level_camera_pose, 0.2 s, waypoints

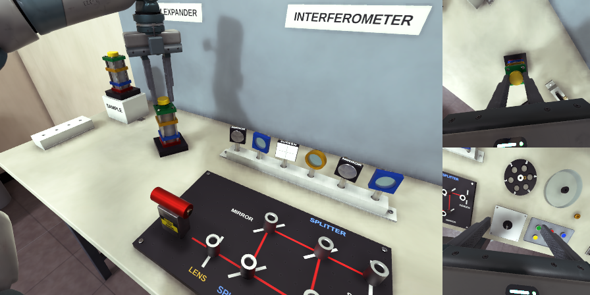R 465 157 52, 0 100 0, 92 0 -39, 128. L -165 229 576, 0 100 0, 90 0 43, 34. Base. Head 23 35. Camera 397, 0 57 82, 100 0 0
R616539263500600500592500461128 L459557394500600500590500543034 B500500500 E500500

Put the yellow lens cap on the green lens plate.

L459560394500600500590500544029
